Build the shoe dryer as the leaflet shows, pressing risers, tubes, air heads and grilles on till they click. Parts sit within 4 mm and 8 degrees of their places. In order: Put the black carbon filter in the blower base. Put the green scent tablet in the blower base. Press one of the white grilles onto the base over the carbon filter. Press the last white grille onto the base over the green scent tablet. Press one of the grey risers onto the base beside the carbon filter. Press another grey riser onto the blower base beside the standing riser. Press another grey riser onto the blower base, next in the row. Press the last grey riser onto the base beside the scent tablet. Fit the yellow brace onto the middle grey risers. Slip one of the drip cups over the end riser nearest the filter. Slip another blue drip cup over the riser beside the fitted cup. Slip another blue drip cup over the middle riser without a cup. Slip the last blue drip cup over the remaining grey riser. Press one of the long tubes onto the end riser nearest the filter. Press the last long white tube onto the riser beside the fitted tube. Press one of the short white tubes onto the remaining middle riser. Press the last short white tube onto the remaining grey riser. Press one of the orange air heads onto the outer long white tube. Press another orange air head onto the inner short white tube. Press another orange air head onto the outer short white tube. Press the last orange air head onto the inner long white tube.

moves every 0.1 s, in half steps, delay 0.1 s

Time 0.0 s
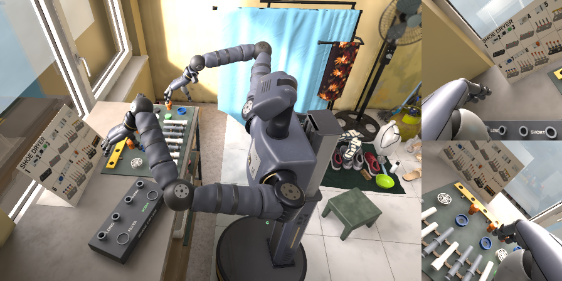C545 R451713536500600500400500494096t515488623i521606624m504606625r487607622l472604602e553661558 L408691432500600500600500506096t515512623i521394624m504394625r487393622l472396602e466674366

hold
B500500498
B501500494
B502500487
L500500500 B503500481
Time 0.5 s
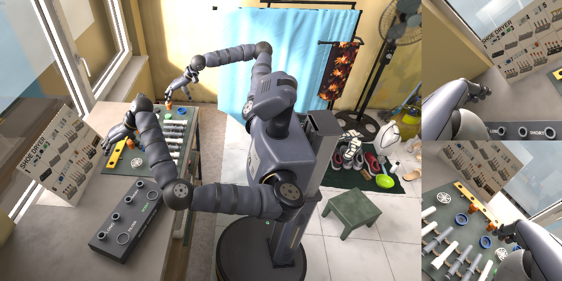C545 R452713537500600500400500495096t515488623i521606624m504606625r487607622l472604602e554661558 L408691433500600500600500505096t515512623i521394624m504394625r487393622l472396602e466674367

B504500474
R502500501 L501500503 B506500469
B507500463
R502500501 B507500458
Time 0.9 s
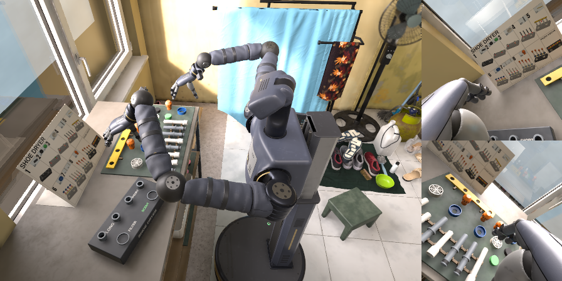C545 R460713546500600500400500503096t515488623i521606624m504606625r487607622l472604602e562661558 L407691446500600500600500496096t515512623i521394624m504394625r487393622l472396602e460674374

B508500452
B509500447
B510499442
L501500503 B511499437
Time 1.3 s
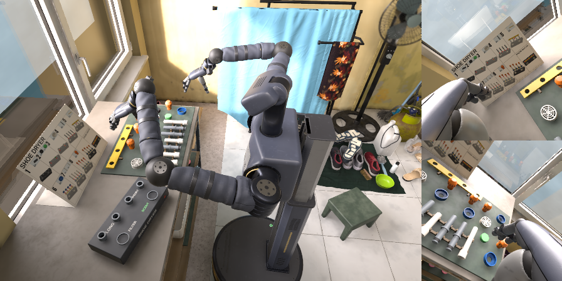C545 R475713560500600500402500518096t515488623i521606624m504606625r487607622l472604602e577661557 L408691469500600500598500482096t515512623i521394624m504394625r487393622l472396602e450674389

B511499433
R502500501 B512499430
B513499427
B513499424
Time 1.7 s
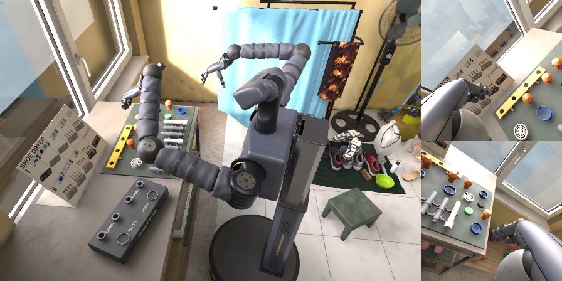C545 R499714575500600500408500538096t515488623i521606624m504606625r487607622l472604602e597661551 L415691500500600500592500462096t515512623i521394624m504394625r487393622l472396602e439674412

B513499421
B514499419
B514499417
B514499416
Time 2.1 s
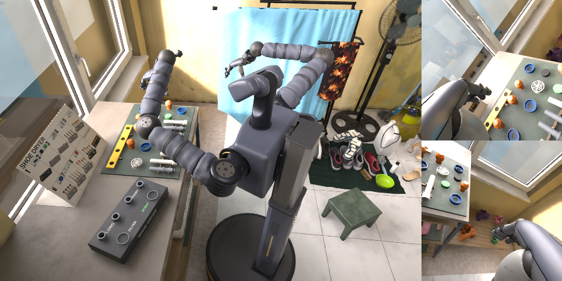C545 R530714586500600500419500559096t515488623i521606624m504606625r487607622l472604602e620661539 L430691533500600500581500441096t515512623i521394624m504394625r487393622l472396602e433674442

B515499415
B515499415
L500500500 B514499414
B514499415
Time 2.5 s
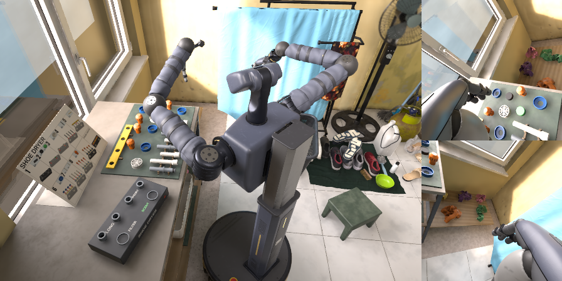C545 R565714589500600500437500578096t515488623i521606624m504606625r487607622l472604602e640661521 L455691564500600500563500422096t515512623i521394624m504394625r487393622l472396602e435674474

B514499416
B514499418
B514499420
B514499422
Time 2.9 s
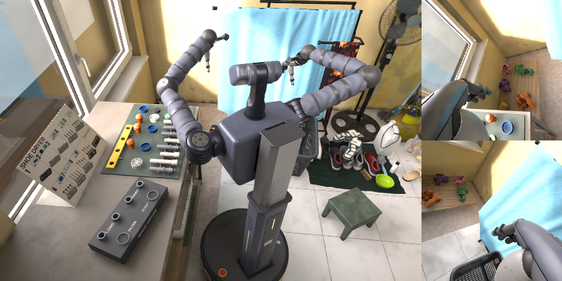C545 R600714583500600500459500591096t515488623i521606624m504606625r487607622l472604602e655661498 L487691586500600500541500409096t515512623i521394624m504394625r487393622l472396602e444674505

B513499425
B512499429
B511499433
B511499436
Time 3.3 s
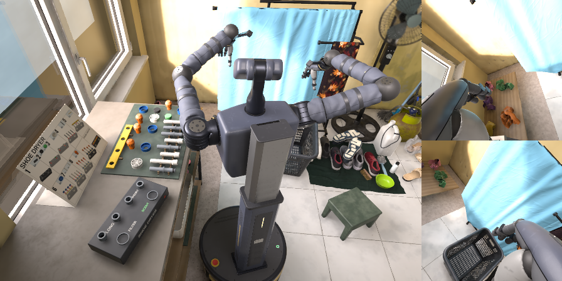C545 R628714571500600500480500598096t515488623i521606624m504606625r487607622l472604602e663661475 L518691599500600500520500402096t515512623i521394624m504394625r487393622l472396602e459674530

B510499440
B509499445
B509499451
L497498498 B508499456
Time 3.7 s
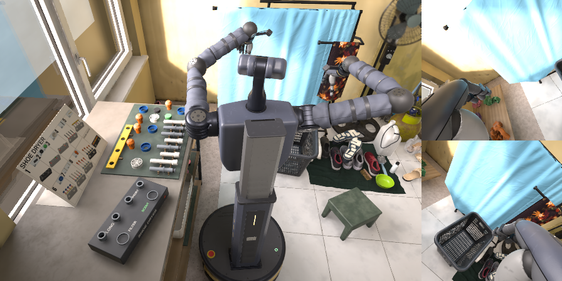C545 R648714556500600500498500600096t515488623i521606624m504606625r487607622l472604602e665661456 L545691604500600500502500400096t515512623i521394624m504394625r487393622l472396602e475674546

R497498501 B507499462
L497500501 B505499467
R497500501 B504499473
L498500499 B504499479
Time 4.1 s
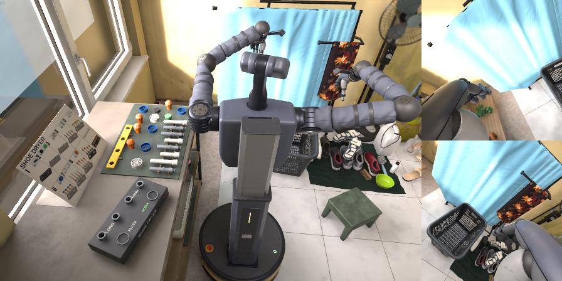C545 R659713546500600500509500600096t515488623i521606624m504606625r487607622l472604602e665661443 L562691605500600500491500400096t515512623i521394624m504394625r487393622l472396602e487674556

B503499485
R498500503 L496500502 B501499491
hold
R498498499
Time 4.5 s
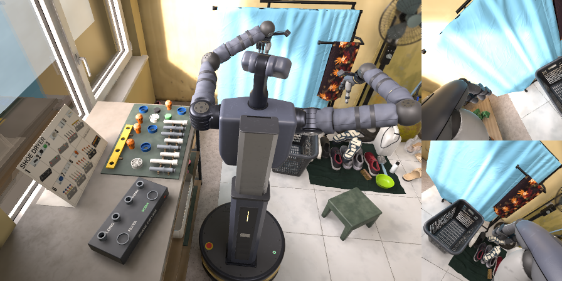C545 R662714543500600500513500599096t515488623i521606624m504606625r487607622l472604602e665661439 L567691604500600500487500401096t515512623i521394624m504394625r487393622l472396602e492674559

hold
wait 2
B500500500
Lr500504501
Li501500500m501500500r500524499l501512505
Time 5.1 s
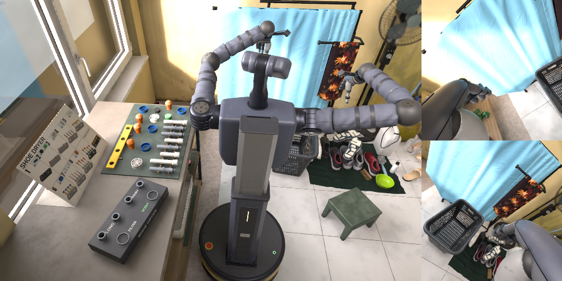C545 R662714542500600500513500599096t515488623i521606624m504606625r487607622l472604602e665661438 L567691604500600500487500401096t515512623i521394624m504394625r487393622l472396602e492674559

Li502500500m502500500r501558481l504543504
Li502500500r502560455l507563481
Lr503539450l506550456
Ll503523457
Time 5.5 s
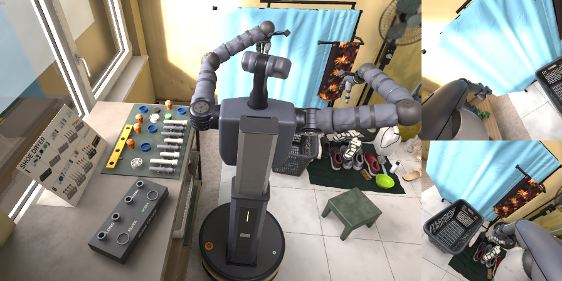C545 R662714542500600500513500599096t515488623i521606624m504606625r487607622l472604602e665661438 L567691604500600500487500401096t515512623i523395624m506394625r488449603l476439605e492674559

Ll500502475
Lr500500496l500500494
L499498502r500499496l500499496
L492492509499500497500
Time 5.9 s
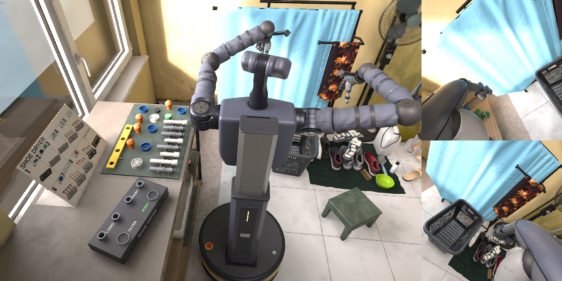C545 R662713542500600500513500599096t515488623i521606624m504606625r487607622l472604602e665661438 L567691604500600500487500401096t515512623i523394624m506394625r490461570l478462562e492674559

L479480527499498494500l501500498e492504502
L458468549499496490500l501500500e490510505
L434460572497494486500e482514506
L407460588495490485500e478514505
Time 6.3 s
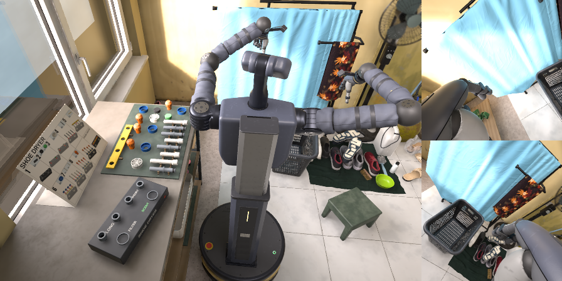C545 R662714542500600500513500599096t515488623i521606624m504606625r487607622l472604602e665661438 L563687610504600499489500401096t515512623i523394624m506394625r490460567l479461560e490675560

L384470595493490484500e471518505
L368488594492490483500e464520506
L359506586491490485500e464518506
L358526572489490488500e465520504
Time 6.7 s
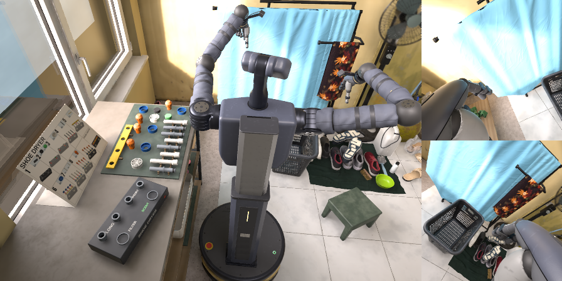C545 R662713542500600500513500599096t515488623i521606624m504606625r487607622l472604602e665661438 L536681632518598494496494400096t515512623i523394624m506394625r490460567l479461560e482679561

L372540554487492490500e469520504
L396544539488496493500e476516501
L423538525490498494500e480512497
L453526511493498496500e487508501
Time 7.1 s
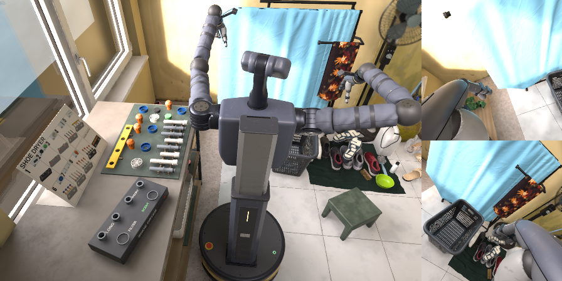C545 R662713542500600500513500599096t515488623i521606624m504606625r487607622l472604602e665661438 L512688642525596486500486401096t515512623i523394624m506394625r490460567l479461560e478682561

L479512503
hold
hold
hold
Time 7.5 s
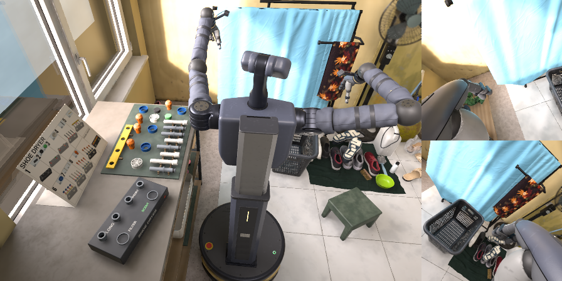C545 R662713542500600500513500599096t515488623i521606624m504606625r487607622l472604602e665661438 L506692644527595483500483402096t515512623i523394624m506394625r490460567l479461560e476683562

hold
hold
L497496501
L492492502504502500500
L483484504506502501500e500498500
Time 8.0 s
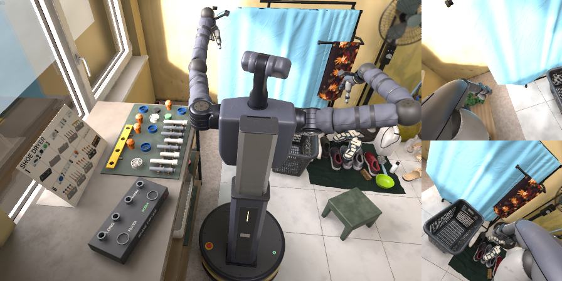C545 R662714542500600500513500599096t515488623i521606624m504606625r487607622l472604602e665661438 L506691644527595484500483401096t515512623i523394624m506394625r490460567l479461560e476683562

L472478506508502503500e503496499
L465472507511504502500e496494500
L455468507512504503500e490496496
L445464508514502504500e490496496
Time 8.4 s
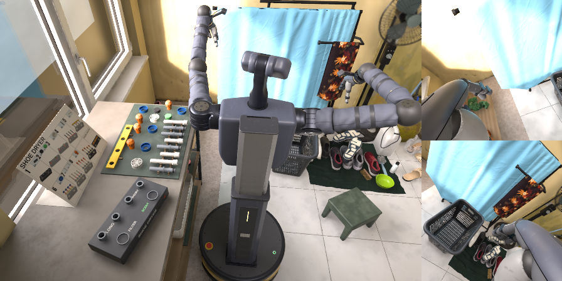C545 R662714542500600500513500599096t515488623i521606624m504606625r487607622l472604602e665661438 L501687645525596489498489401096t515512623i523394624m506394625r490460567l479461560e475682561

L436464507514502504500e489492498
L427464507516502505500e485494498
L420466504516502505500e488496497
L409468502515502507500e489492495
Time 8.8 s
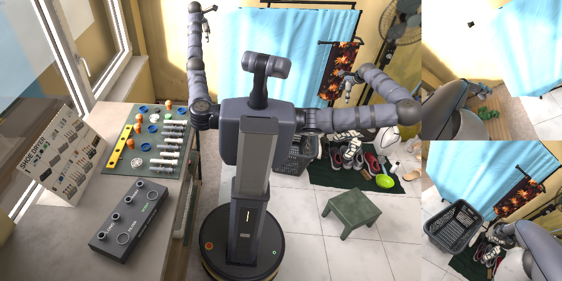C545 R662713542500600500513500599096t515488623i521606624m504606625r487607622l472604602e665661438 L487679647523597499497500400096t515512623i523394624m506394625r490460567l479461560e473681561

L402474498514500508500e488492497
L398482493512498507500e487494499
L396494489509500508500e485496498
L395504486506500509500e485494498
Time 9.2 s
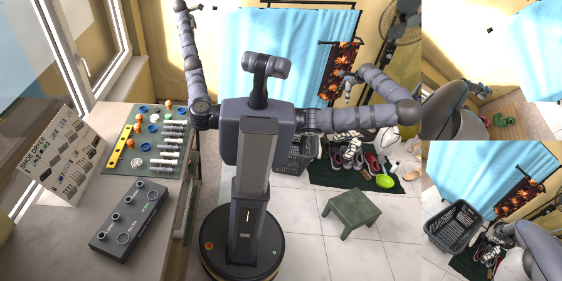C545 R662713542500600500513500599096t515488623i521606624m504606625r487607622l472604602e665661438 L463673647517598510496511401096t515512623i523394624m506394625r490460567l479461560e469679560

L396514482504500509500e486496496
L401524478501500510500e487494499
L407532475497502508500e486494496
L415542473496502507500e487494499
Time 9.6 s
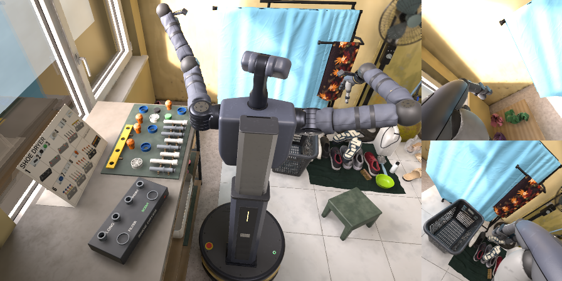C545 R662714542500600500513500599096t515488623i521606624m504606625r487607622l472604602e665661438 L443676644512599512495513401096t515512623i523394624m506394625r490460567l479461560e467678560

L423550473494504506500e488498497
L434554473492506505500e488498497
L444554472491508504500e489496495
L454556471491510504500e493500496
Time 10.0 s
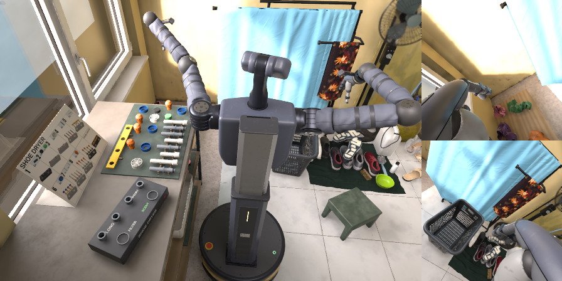C545 R662713542500600500513500599096t515488623i521606624m504606625r487607622l472604602e665661438 L426687637509599508492508401096t515512623i523394624m506394625r490460567l479461560e464677559

L465554473491510504500e494498499
L473552476492510502500e493500500
L480546478493510500500e493500500
L486542482493508500500e496498500
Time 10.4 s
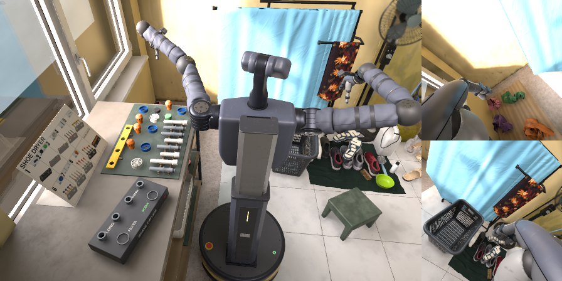C545 R662713542500600500513500599096t515488623i521606624m504606625r487607622l472604602e665661438 L418699631508600501484502401096t515512623i523394624m506394625r490460567l479461560e462677559

L491534485493508500500e497498498
L495524490494508501500e494498499
L497516493e500500500
L499508494500502500500
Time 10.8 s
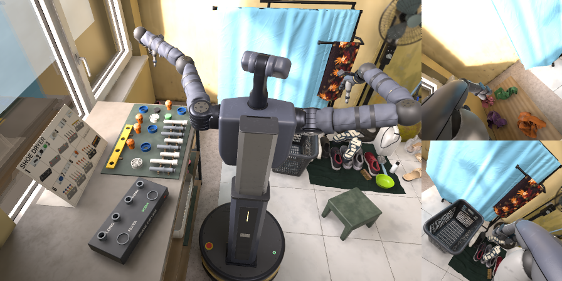C545 R662713542500600500513500599096t515488623i521606624m504606625r487607622l472604602e665661438 L415707628508600495478497403096t515512623i523394624m506394625r490460567l479461560e461677558

L501502498
hold
L500500500
hold
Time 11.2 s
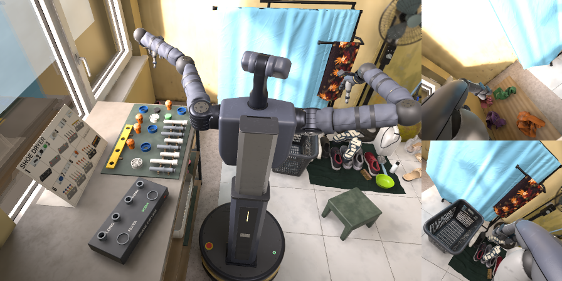C545 R662713542500600500513500599096t515488623i521606624m504606625r487607622l472604602e665661438 L415708627508600495477497403096t515512623i523394624m506394625r490460567l479461560e461677558

L498506499t500495501i501508501m500505500
L499526497t500488501i501515501m500512500
L498552492499502502500i500514501m500512500
L495574478501506503500t500487500i500511500m500512500
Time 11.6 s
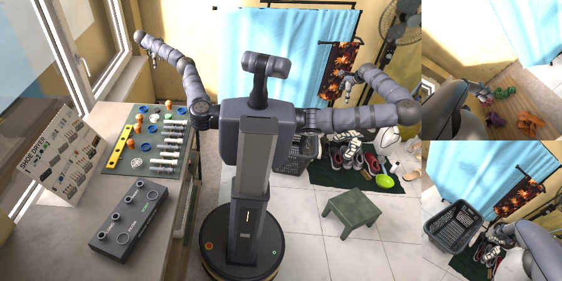C545 R662713542500600500513500599096t515488623i521606624m504606625r487607622l472604602e665661438 L415712627507600495477497403085t515504624i524406626m506402625r490460567l479461560e462679559

L491586461504510505500t500487500i500511500m500512500
L488588448504514505500t500488500i500504500m500512500e533552507
L486586439504514505500t500494500i500504500m500505500e522544507
L485584437505514503500t500499500i500501500
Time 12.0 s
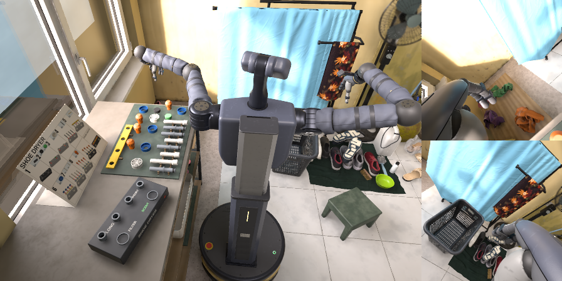C545 R662714542500600500513500599096t515488623i521606624m504606625r487607622l472604602e665661438 L413730618504600497469499405058t515490624i524416626m506416625r490460567l479461560e468690561

L485582437503514502500t500490499i500507499m500504499r500500498l500500499
L486584435501514503500t499500500i500500499m500501500r500500499
L487582438501514503500t500488499i499506499m500507499r500500498l500500499
L490578449501510503500t500504500i500498500m501500500r500500501l500500501
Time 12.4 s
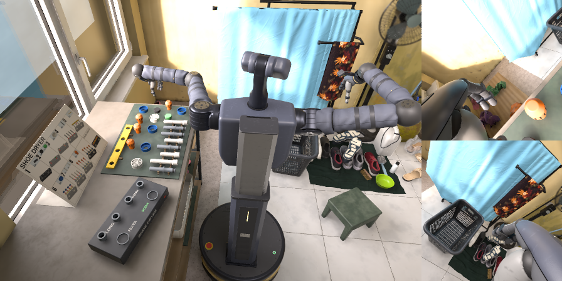C545 R662713542500600500513500599096t515488623i521606624m504606625r487607622l472604602e665661438 L410748604501600500460500409051t515485624i524420625m506419625r490460565l479461559e470701561

L493572462499506502500l500500501e495538492
L497558479500504500500
L498542492
L499524497
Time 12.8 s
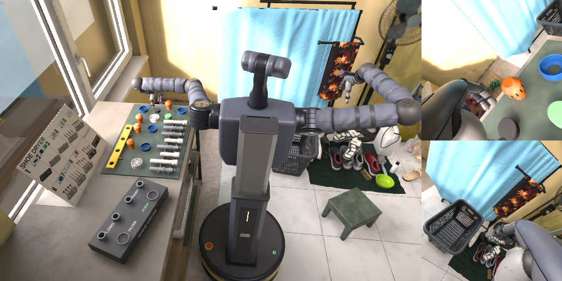C545 R662713542500600500513500599096t515488623i521606624m504606625r487607622l472604602e665661438 L409762597500600500455500410053t515487624i524419625m507419625r490460566l479461560e470709559

hold
hold
L498500499
L495508497499500502500
L493518496
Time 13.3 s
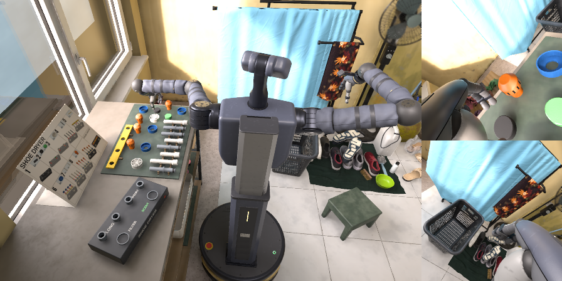C545 R662714542500600500513500599096t515488623i521606624m504606625r487607622l472604602e665661438 L408764597500600500455500410054t515488624i524419625m507419625r490460566l479461560e469711559

L495526497
L498528499t500495501i500504501m500504501
L500526500t500487501i500512501m500511501
L500520500t500488500i500512500m500512500
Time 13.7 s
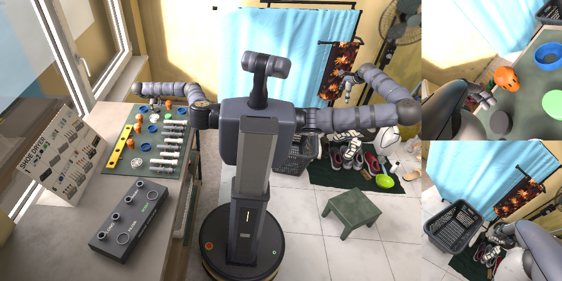C545 R662713542500600500513500599096t515488623i521606624m504606625r487607622l472604602e665661438 L407769596500600500455500410053t515487624i524419625m507420625r490460566l479461560e468714558

Lt500495499i500503499m499503499r500500499l500500499
L500502500t501488497i499505498m499505498r500500497l500500498
Lt502479495i499508498m499508497l501500497
Lt502479495i499510498m500510497r500500497
